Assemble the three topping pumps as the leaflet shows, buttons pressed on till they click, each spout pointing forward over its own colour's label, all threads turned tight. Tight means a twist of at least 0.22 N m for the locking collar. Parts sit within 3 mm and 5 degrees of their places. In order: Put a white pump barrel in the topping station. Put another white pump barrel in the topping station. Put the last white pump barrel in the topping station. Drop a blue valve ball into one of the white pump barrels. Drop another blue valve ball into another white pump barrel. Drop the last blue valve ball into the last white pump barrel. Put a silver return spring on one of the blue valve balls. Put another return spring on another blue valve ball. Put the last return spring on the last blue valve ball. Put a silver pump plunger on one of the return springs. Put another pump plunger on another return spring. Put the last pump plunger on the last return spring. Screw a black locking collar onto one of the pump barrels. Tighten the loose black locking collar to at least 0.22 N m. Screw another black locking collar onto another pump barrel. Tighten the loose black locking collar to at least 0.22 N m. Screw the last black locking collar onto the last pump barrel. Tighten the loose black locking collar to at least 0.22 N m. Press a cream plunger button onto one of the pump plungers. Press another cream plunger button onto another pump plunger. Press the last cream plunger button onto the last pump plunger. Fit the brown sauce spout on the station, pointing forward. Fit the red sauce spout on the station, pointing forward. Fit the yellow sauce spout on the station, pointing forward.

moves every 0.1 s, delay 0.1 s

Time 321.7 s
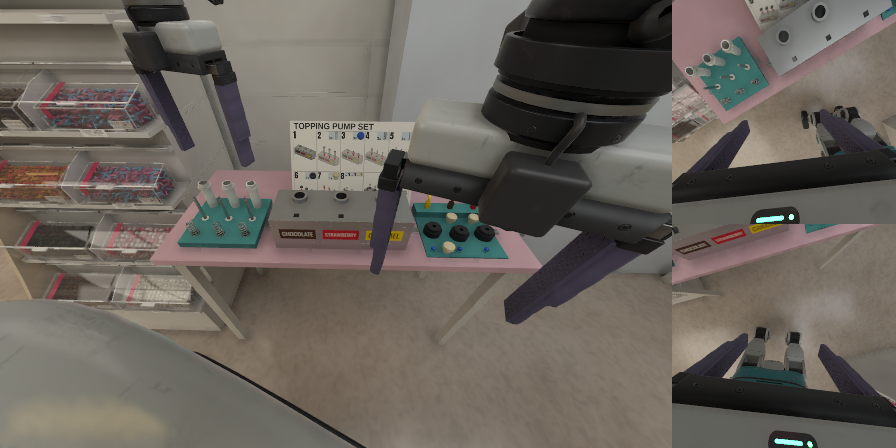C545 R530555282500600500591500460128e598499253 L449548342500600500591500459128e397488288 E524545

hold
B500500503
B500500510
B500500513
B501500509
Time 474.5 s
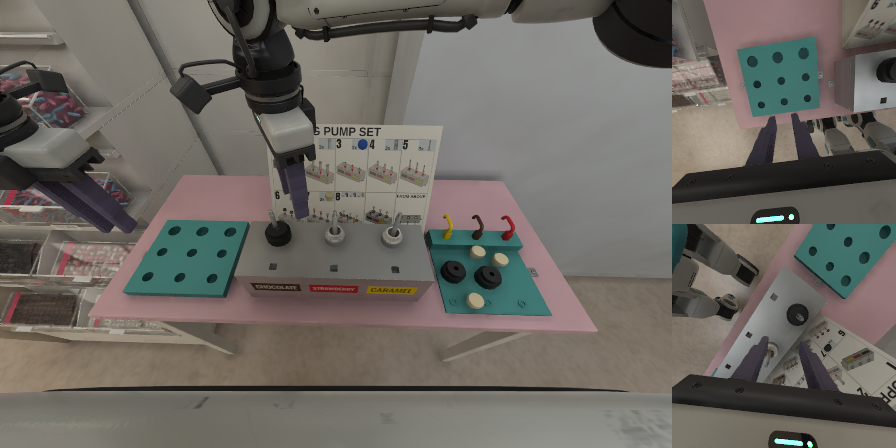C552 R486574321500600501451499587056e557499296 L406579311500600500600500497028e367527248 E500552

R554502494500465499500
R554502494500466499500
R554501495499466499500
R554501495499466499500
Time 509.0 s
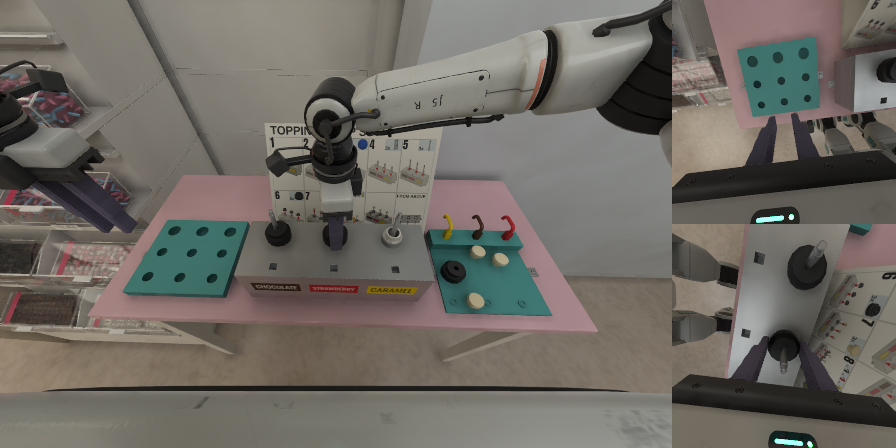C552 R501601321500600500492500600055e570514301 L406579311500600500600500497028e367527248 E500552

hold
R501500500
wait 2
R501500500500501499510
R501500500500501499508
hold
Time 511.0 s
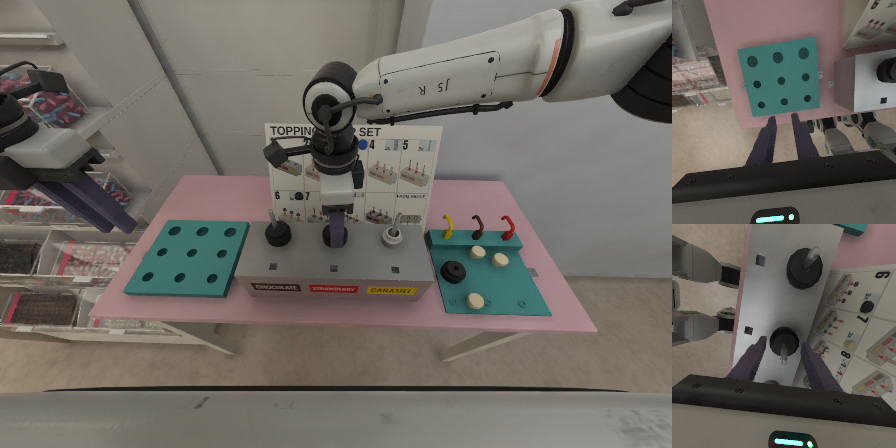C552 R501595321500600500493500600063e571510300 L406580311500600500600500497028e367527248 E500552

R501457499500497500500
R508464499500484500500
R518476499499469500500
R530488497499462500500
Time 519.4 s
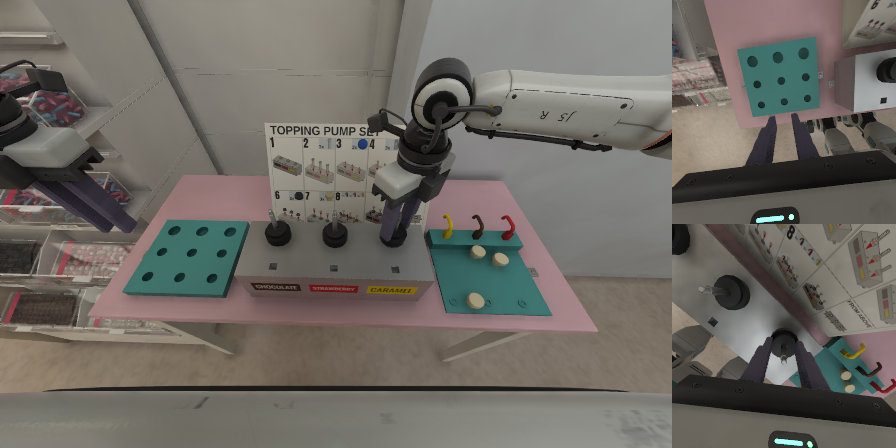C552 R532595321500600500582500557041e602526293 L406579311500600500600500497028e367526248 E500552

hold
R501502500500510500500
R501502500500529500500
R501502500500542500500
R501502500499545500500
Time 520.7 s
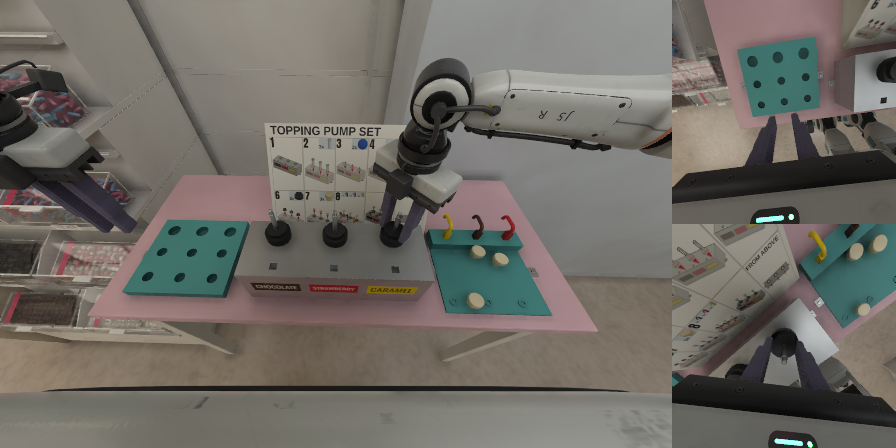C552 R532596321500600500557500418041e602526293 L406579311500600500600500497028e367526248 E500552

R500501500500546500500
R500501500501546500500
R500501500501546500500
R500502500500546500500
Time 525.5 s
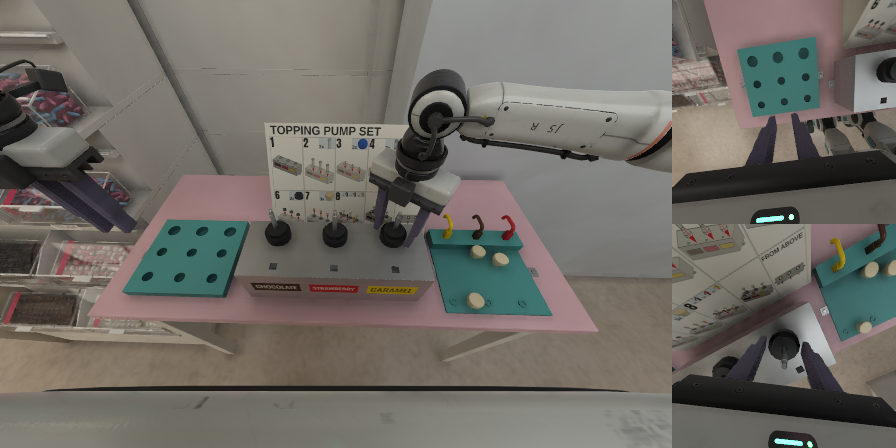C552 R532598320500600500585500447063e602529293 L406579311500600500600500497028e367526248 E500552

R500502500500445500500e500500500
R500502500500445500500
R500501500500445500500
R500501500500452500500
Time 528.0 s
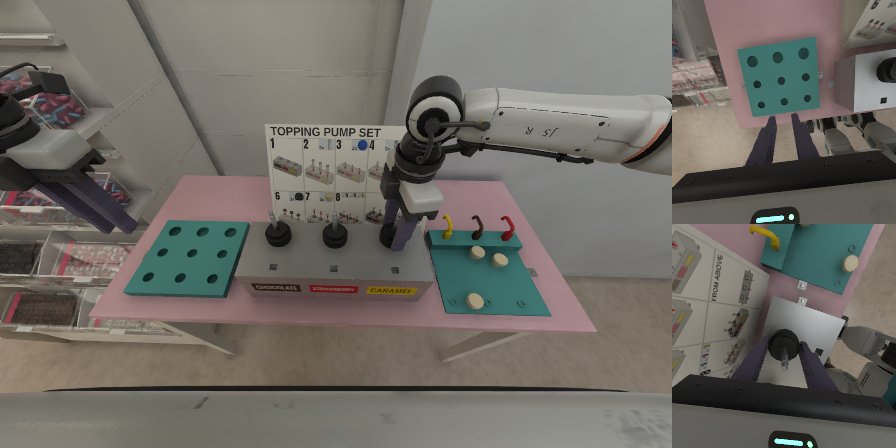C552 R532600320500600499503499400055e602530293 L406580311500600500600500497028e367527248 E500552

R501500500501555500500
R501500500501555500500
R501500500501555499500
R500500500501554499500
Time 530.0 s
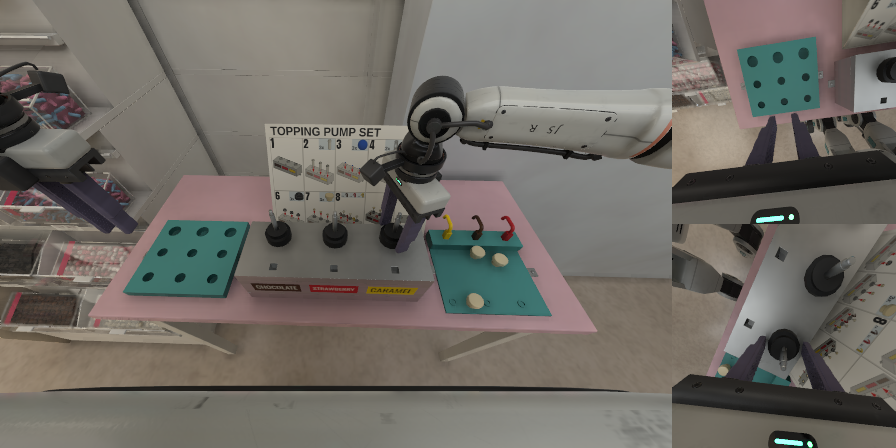C552 R532600321500600500468500595065e602528293 L406580311500600500600500497028e367527248 E500552

R500500500500472500500
R500500499500453500500e499498500
R500501500500446500500
R500500500500446500500
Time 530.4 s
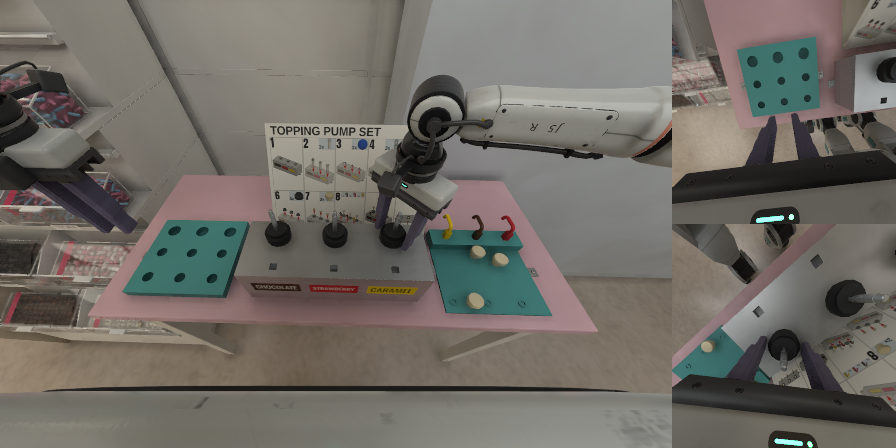C552 R532600320500600500427500568063e602527293 L406579311500600500600500497028e367526248 E500552

R500499500500446500500
R500500500500445500500
R500501500500445500500
R500500500500445500500
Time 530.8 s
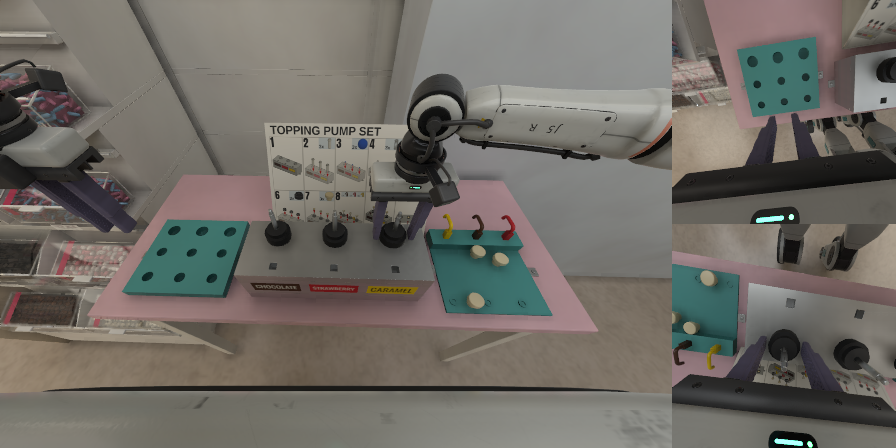C552 R532600320500600500400500492063e602528293 L406579311500600500600500497028e367526248 E500552

R500499500500445500500e500499500
R500500500500445500500
R500500500500445500500
R500500500500446500500
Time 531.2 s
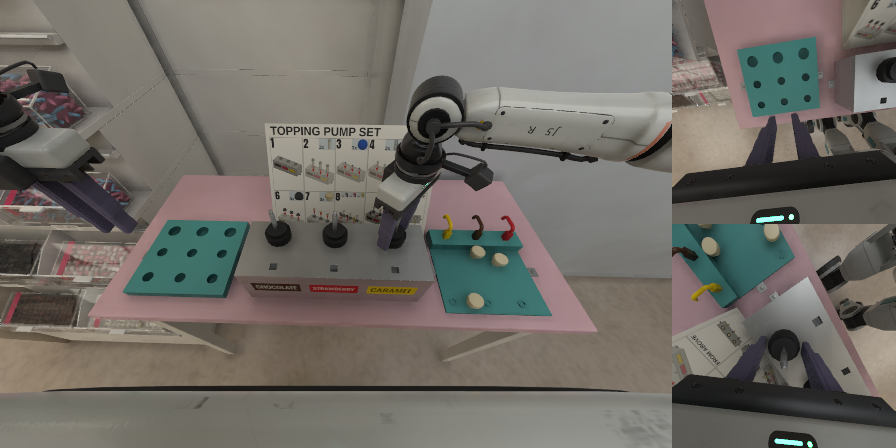C552 R532600320500600500439500421063e602529293 L406580311500600500600500497028e367527248 E500552

R500500500500446500500
R500500500499445500500e500499500
R500500500499445500500
R500500500500445500500
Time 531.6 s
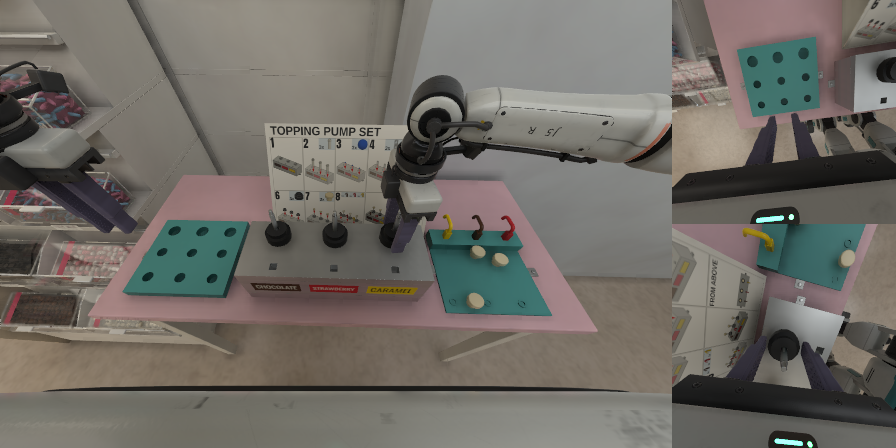C552 R532600320500600500518500402063e602529293 L406580311500600500600500497028e367527248 E500552

R500501500500445500500
R500500500500445500500
R500500500500445500500
R500500500500446500500e500499500
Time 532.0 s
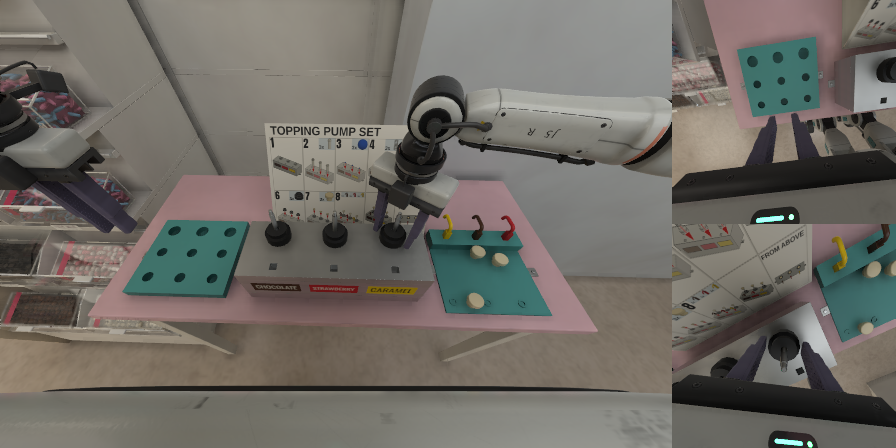C552 R532600320500600500585500447063e602531293 L406579311500600500600500497028e367527248 E500552

R500500500500446500500
R500500500500445500500
R500500500500445499500
R500500500500452499500
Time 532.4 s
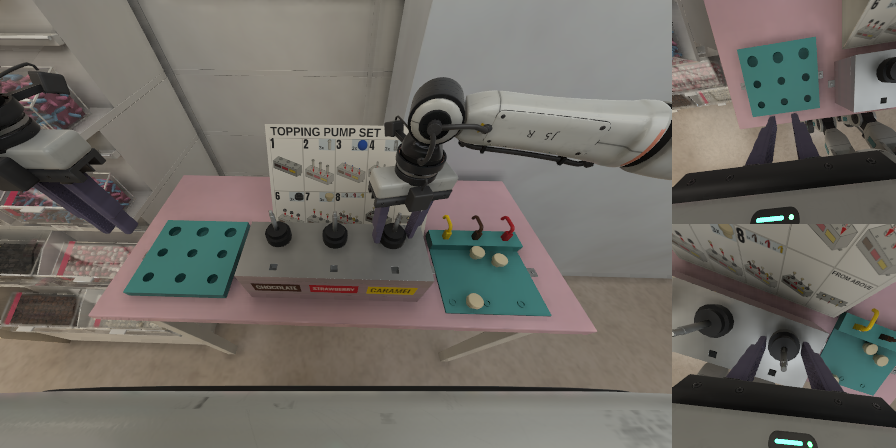C552 R532600320500600500596500527063e602531293 L406580311500600500600500497028e367527248 E500552

R500500500500473500500
R500500500500492500500
hold
hold
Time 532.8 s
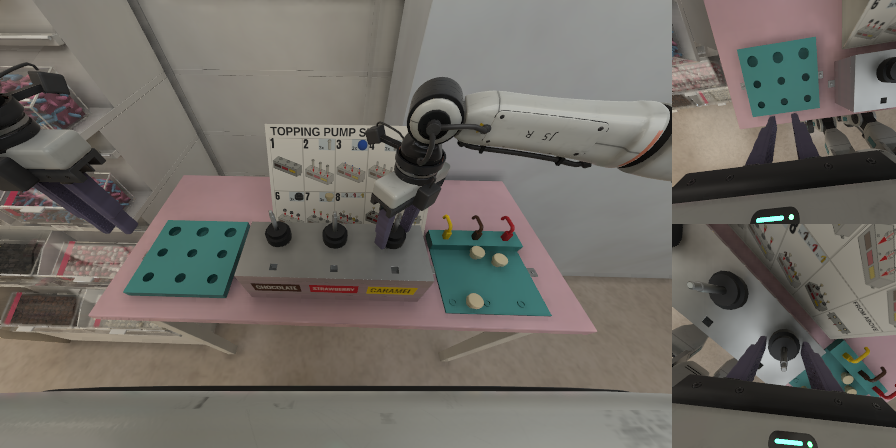C552 R532600320500600500581500558063e602532293 L406580311500600500600500497028e367527248 E500552

R500500501500500500481
hold
R500500500
hold
hold
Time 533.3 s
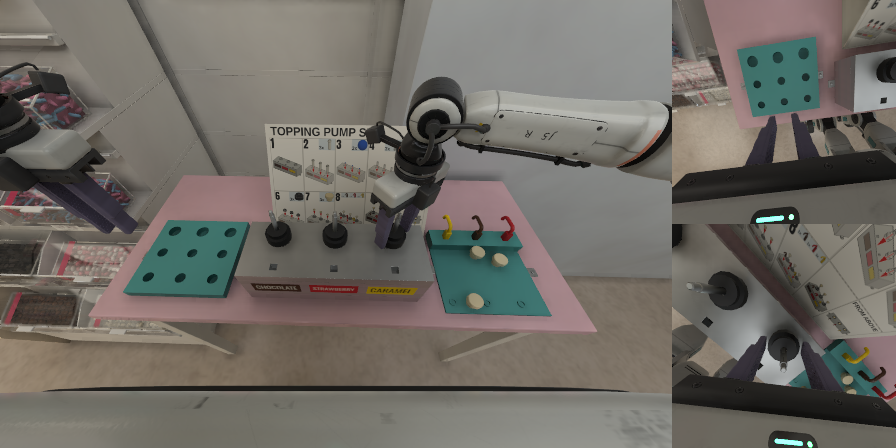C552 R532600321500600500581500558063e602532293 L406580311500600500600500497028e367527248 E500552

hold
R500500500500507500500
R500500500500528500500e499495500
R500500500500547500500
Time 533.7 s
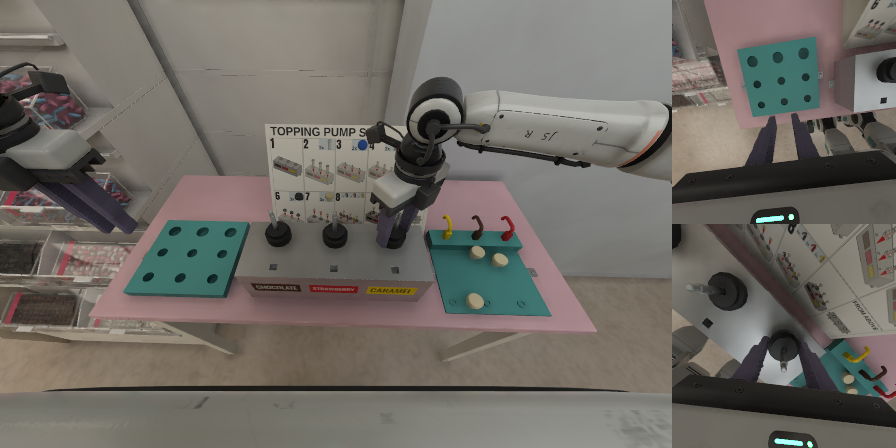C552 R532600321500600500584500555055e602532293 L406580311500600500600500497028e367527248 E500552

R500500500500554500500
R500500500500554500500
R500500500500554500500
R500500500500555500500
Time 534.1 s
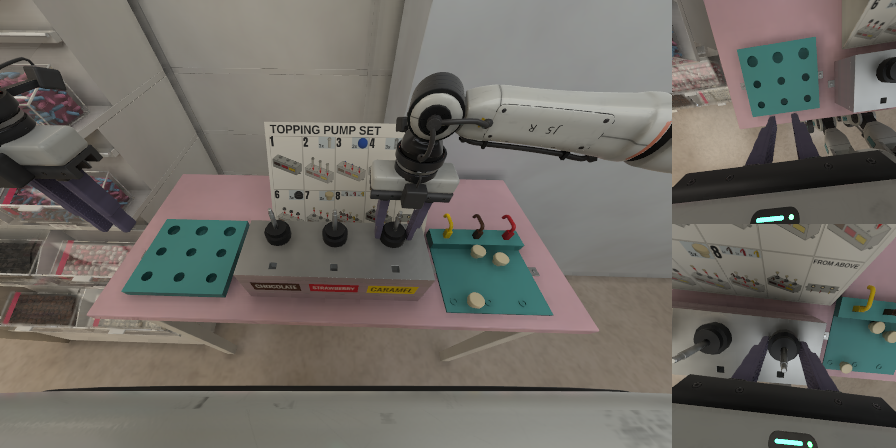C552 R532599321500600500598500482055e602529293 L406579311500600500600500497028e367526248 E500552

R500500500500555500500
R500500500501555500500
R500500500501555500500e500497500
R500500500500555500500
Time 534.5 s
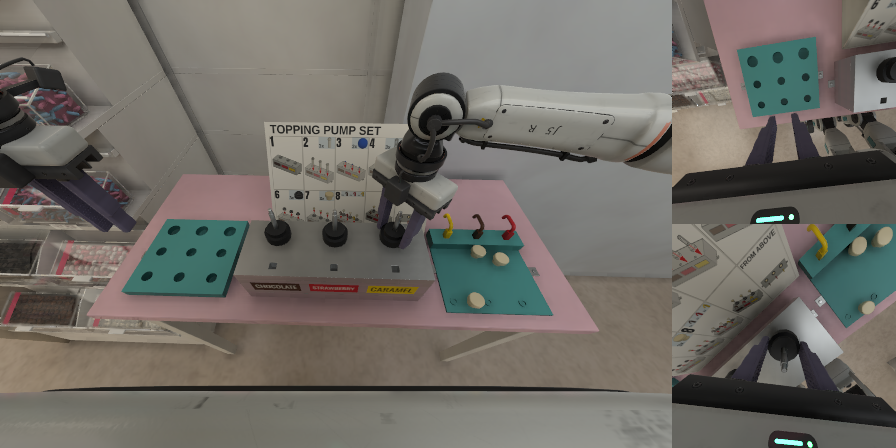C552 R532599321500600500553500415055e602530293 L406579311500600500600500497028e367526248 E500552

R500500500500555500500
R500500500501555500500
R500500500501555500500e499496500
R500500500501555500500
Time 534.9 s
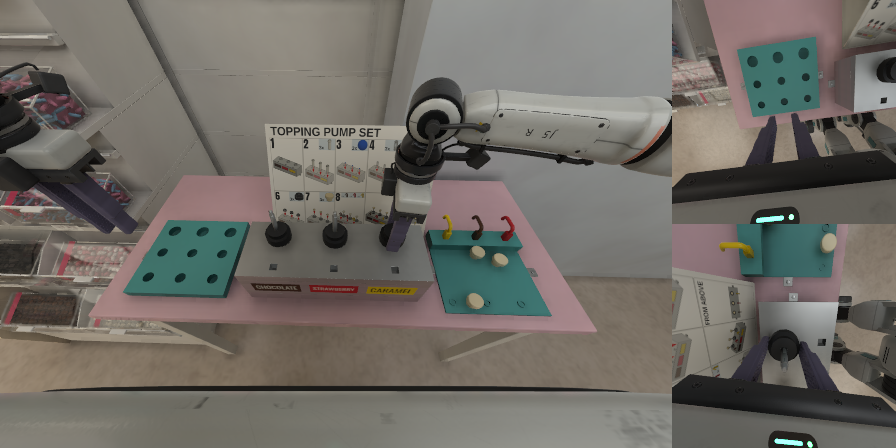C552 R532600320500600500473500404055e602530293 L406580311500600500600500497028e367527248 E500552

R500500500501555500500
R500500501501555500500
R500500501501554500500
R500500501500554499500e500496500
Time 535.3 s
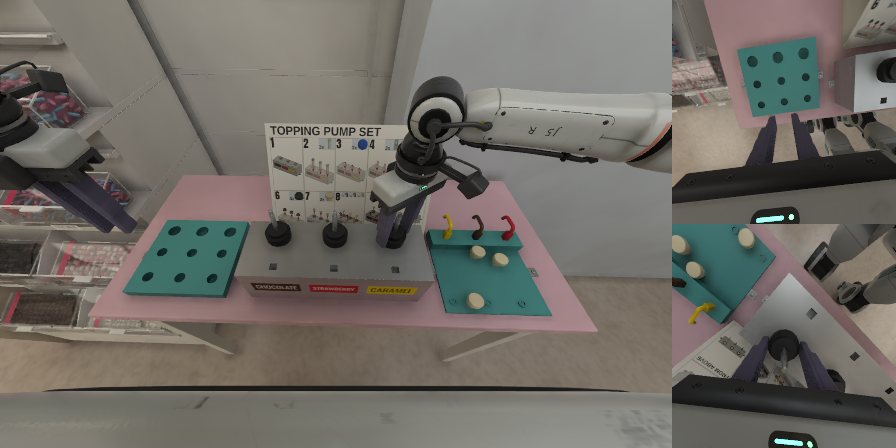C552 R532600320500600500410499456055e602529293 L406579311500600500600500497028e367527248 E500552

R500500501500555499500
R500500501501555499500
R500500501501555499500
R501500500500555499500
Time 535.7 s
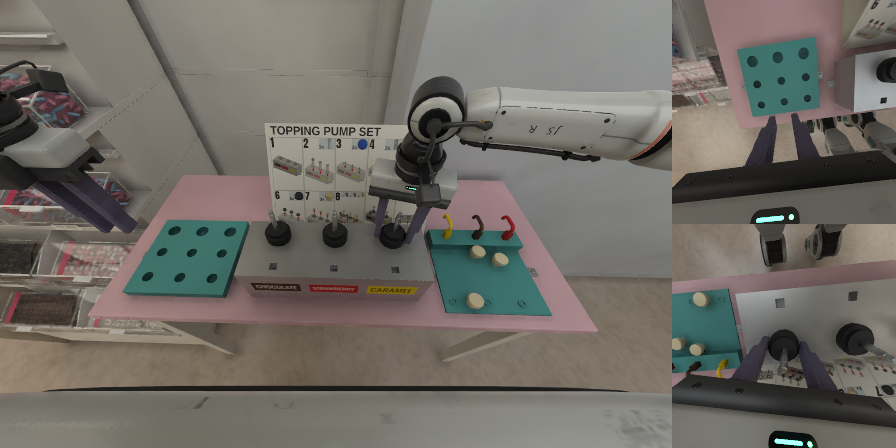C552 R532600320499600500407500536055e602528293 L406579311500600500600500497028e367527248 E500552

R501500500500555499500e500497500
R501500500500548499500
R501500500500527500500
R501500500500509500500
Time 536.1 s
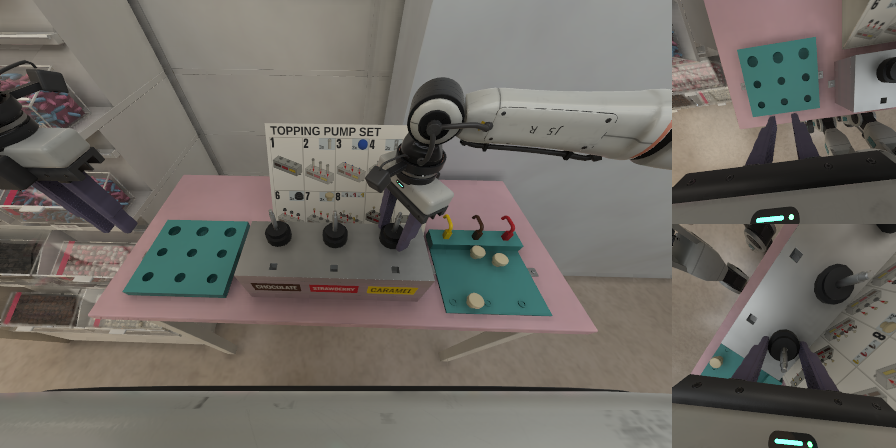C552 R532600320500600500461500592055e602528293 L406579311500600500600500497028e367526248 E500552

hold
hold
R501500500500499499510
R501500500500499499508
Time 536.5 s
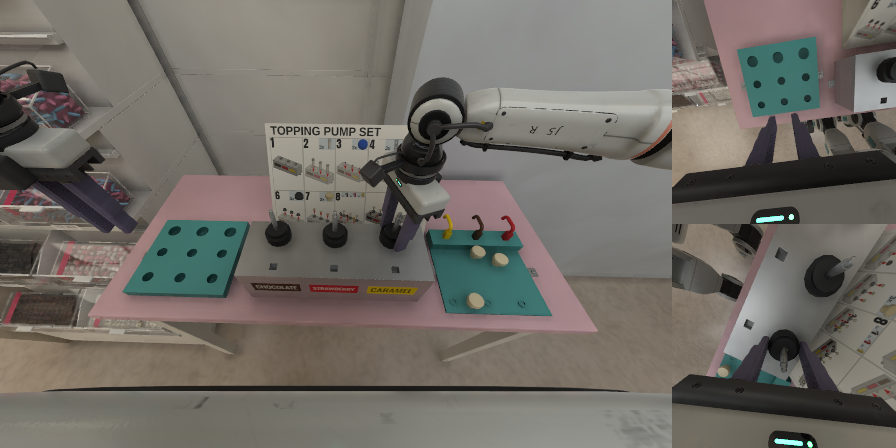C552 R532600320500600500468500595055e602528293 L406580311500600500600500497028e367527248 E500552

hold
hold
hold
hold
hold
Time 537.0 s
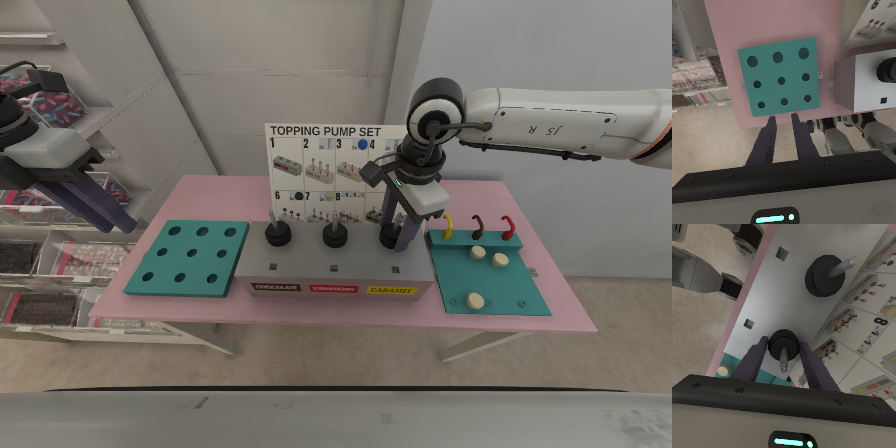C552 R533600320500600500468500595063e602528293 L406580311500600500600500497028e367527248 E500552

hold
R499500500500493500500
R499500500500473500500
R500500500499456500500
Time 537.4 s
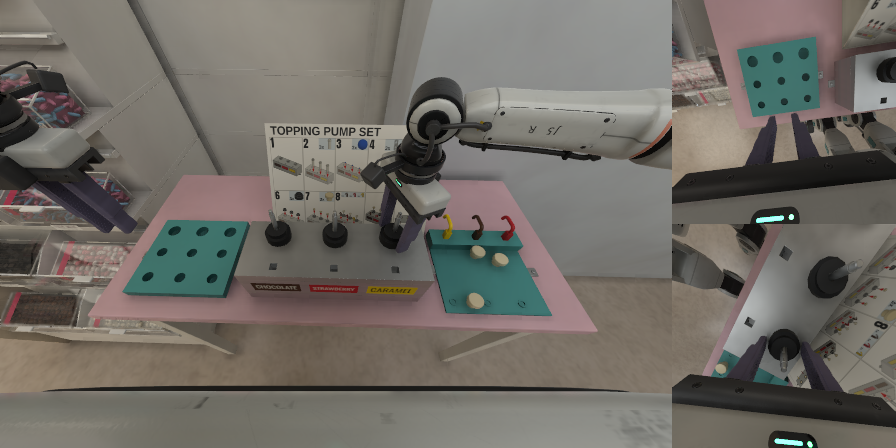C552 R532600321500600500459500591063e602528293 L406579311500600500600500497028e367527248 E500552

R500500500499449500500e500499500
R500500500500447500500
R500500500500446500500
R500500500500447500500
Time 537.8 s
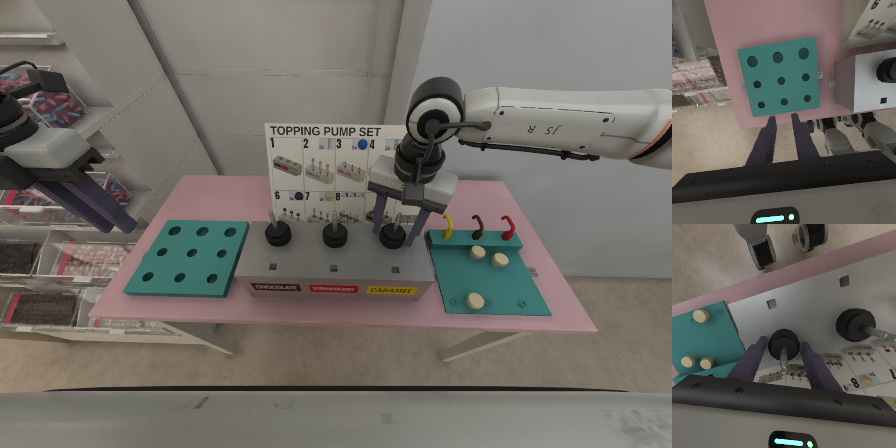C552 R532600321500600500407500536063e602528293 L406580311500600500600500497028e367527248 E500552

R500500500500447500500
R500500500500447500500
R500500500500447500500
R500500500499447500500e500499500
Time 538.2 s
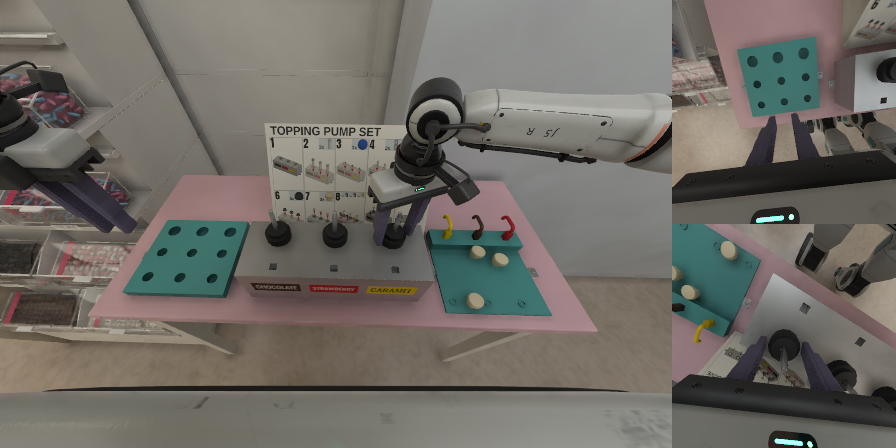C552 R532600321500600500410501457063e602529293 L406580311500600500600500497028e367527248 E500552

R500500500499447500500
R500500501500448500500
R500500500500448500500
R500500500500447500500
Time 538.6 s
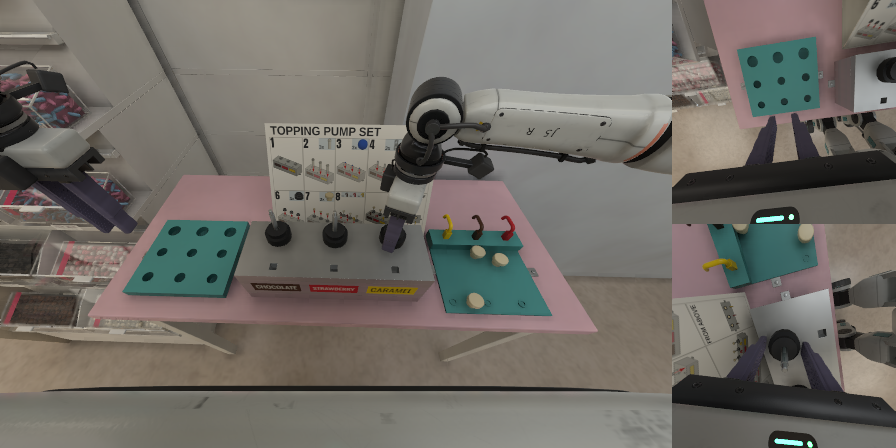C552 R532600321500600500468500405063e602529293 L406579311500600500600500497028e367527248 E500552

R500500500499447500500
R500500500499447500500e500498500
R500500500500447500500
R500500500500447500500
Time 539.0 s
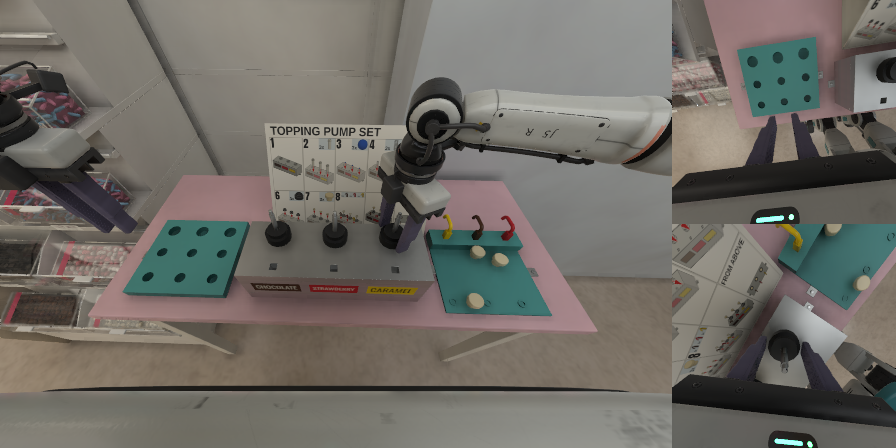C552 R532600321500600500546500411063e602530293 L406580311500600500600500497028e367527248 E500552

R500500500500447500500
R500500500500454500500
R500500500500474500500
hold
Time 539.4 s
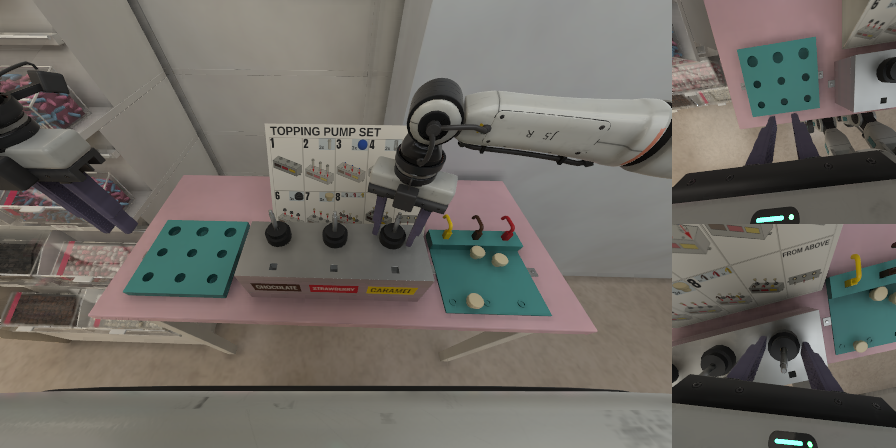C552 R532600321500600500593500463063e602531293 L406580311500600500600500497028e367527248 E500552

hold
R500500500500500500485
hold
hold
hold
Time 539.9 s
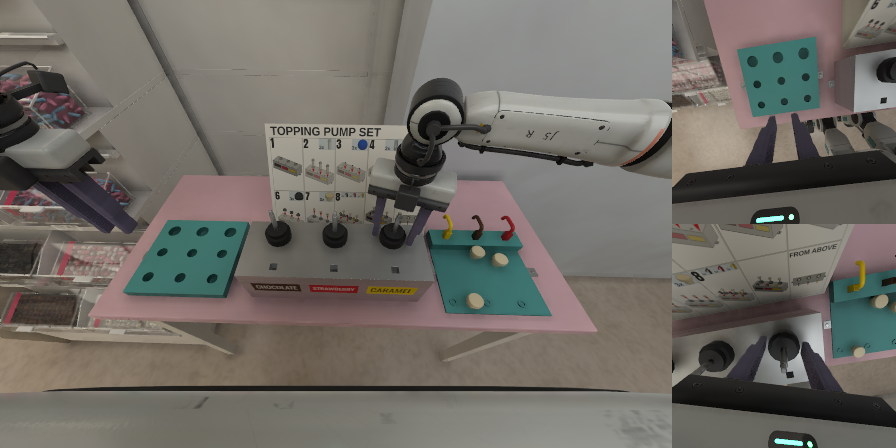C552 R532600321500600500594500465063e602531293 L406580311500600500600500497028e367527248 E500552

hold
hold
R500500500500501500500
R500500500500516500500
R500500500500538500490
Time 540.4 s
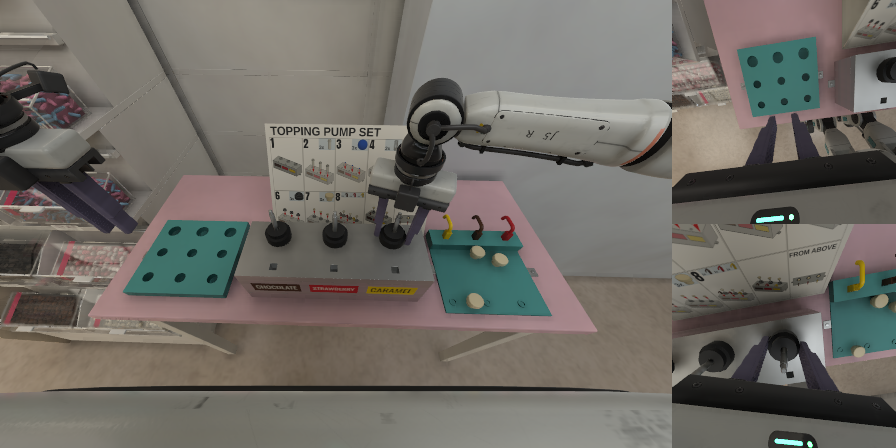C552 R532600321500600500594500465055e602531293 L406580311500600500600500497028e367527248 E500552

R500500500500550500500e500497500
R500500500500552500500
R500500500500553500500
R500500500500553500500
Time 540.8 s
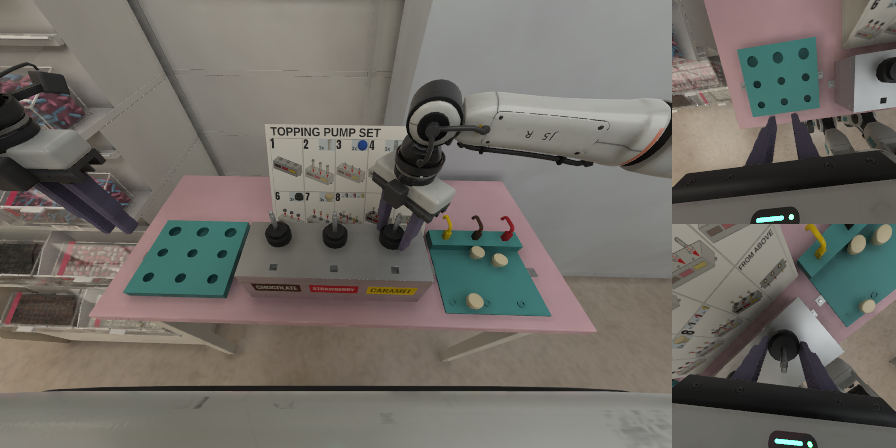C552 R532601321500600500552500414055e602531293 L406580311500600500600500497028e367527248 E500552

R500500500500553500500e499496500
R500500500500553500500
R500500500500553500500
R500500500500553500500
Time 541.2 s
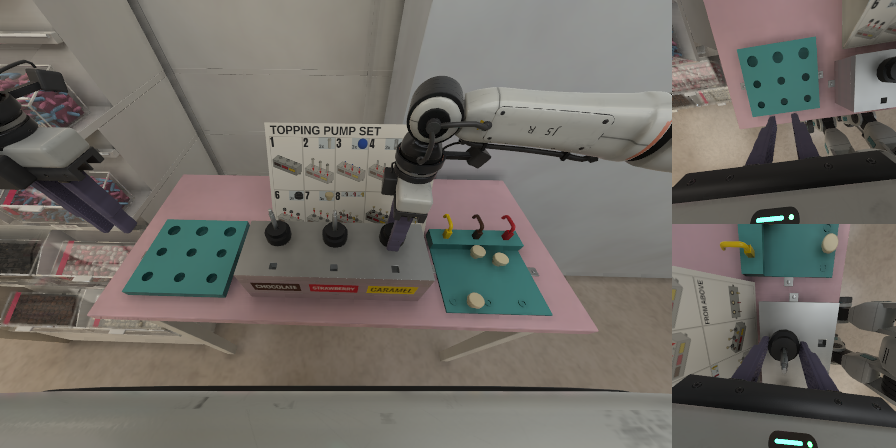C552 R533600320500600500474500403055e602529293 L406579311500600500600500497028e367526248 E500552

R500500501501553500500
R500500501501553500500
R500500501501553500500
R500500501501553500500e500497500
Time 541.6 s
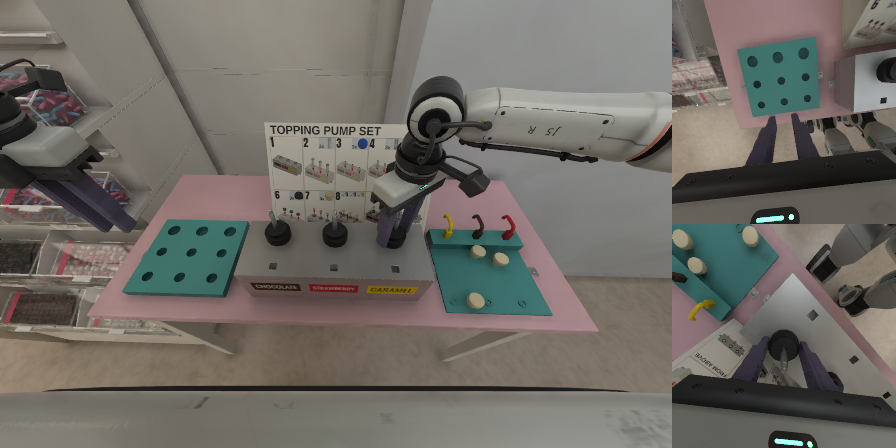C552 R532600320500600500412500452055e602529293 L406579311500600500600500497028e367526248 E500552

R500500501500553500500
R500500501500553500500
R500500501501553499500
R500500501501553499500e499494500
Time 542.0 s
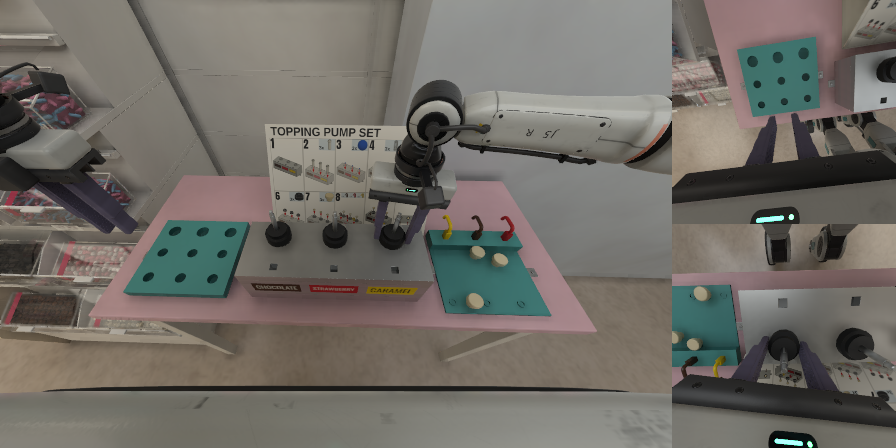C552 R532601320500600500405500530055e602529293 L406580311500600500600500497028e367527248 E500552

R501500501500553500500
R501500501500552500500
R501500501500537500500
R501500501500516499500
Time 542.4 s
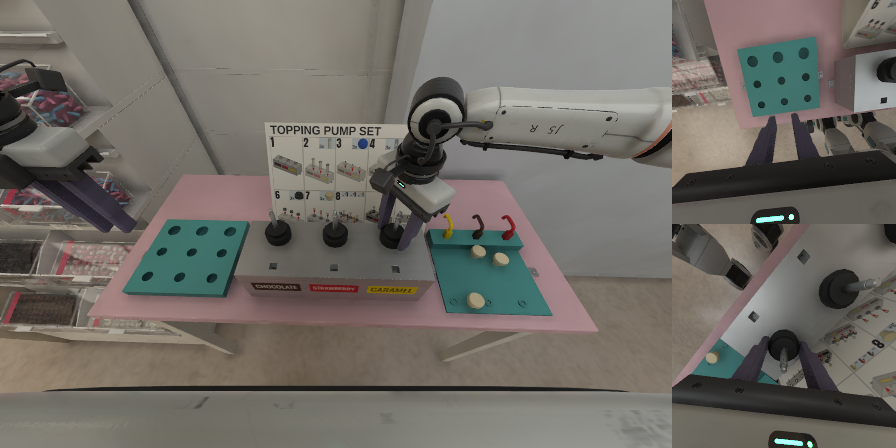C552 R532600320500600500455500589055e602527293 L406579311500600500600500497028e367526248 E500552

hold
hold
R500500500500500500500
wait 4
R500500500500510500500
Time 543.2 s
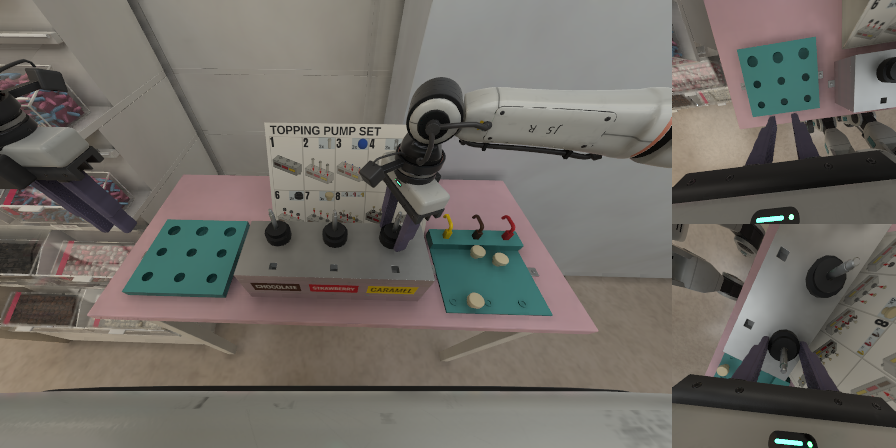C552 R532600320500600500467500594055e602527293 L406579311500600500600500497028e367526248 E500552

R500500500500519500500
R500500500500524500500
R500500500500524500500
R500500500500516500500
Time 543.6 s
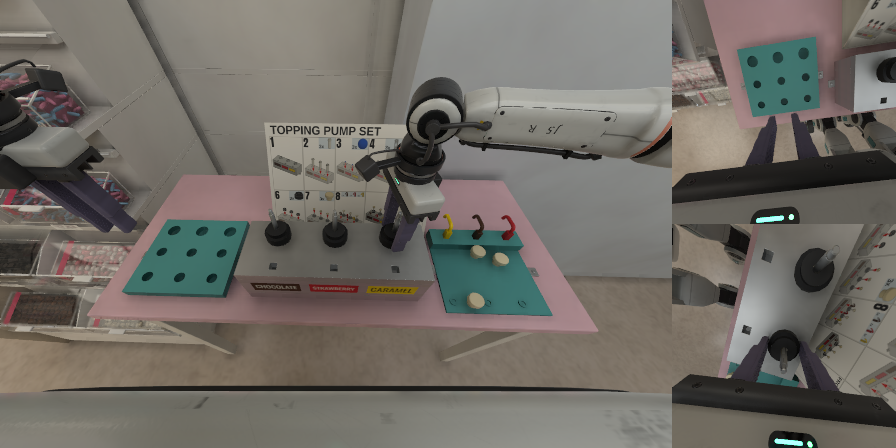C552 R532600320500600500487500599056e602527293 L406579311500600500600500497028e367526248 E500552

hold
hold
R500500500500503500510
R500500500500503500509
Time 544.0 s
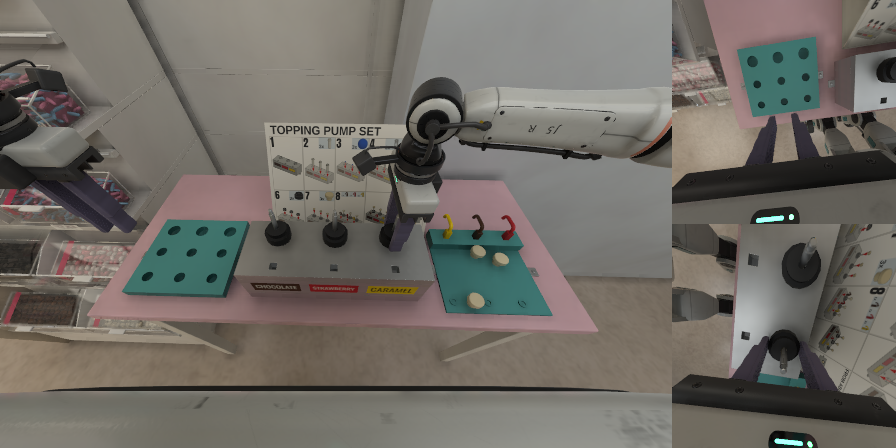C552 R532600320500600500499500600054e602527293 L406579311500600500600500497028e367526248 E500552

hold
hold
R500499500
R500493500
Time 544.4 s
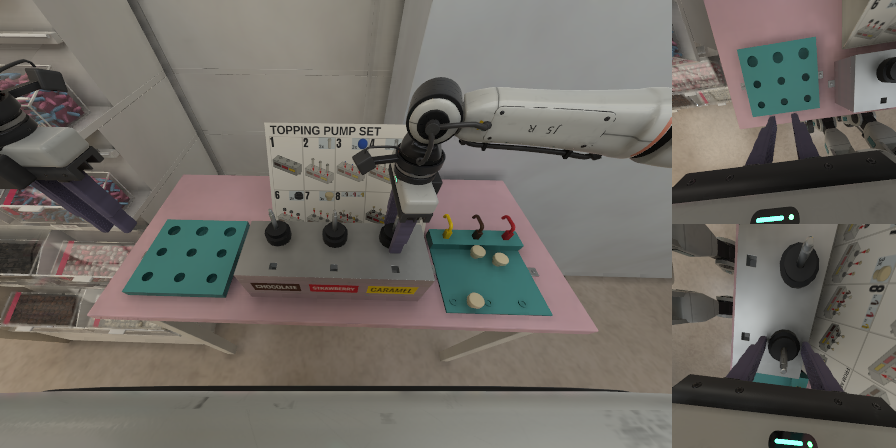C552 R532600320500600500501500600063e602527293 L406579311500600500600500497028e367526248 E500552

R500487500
R500490500
hold
hold
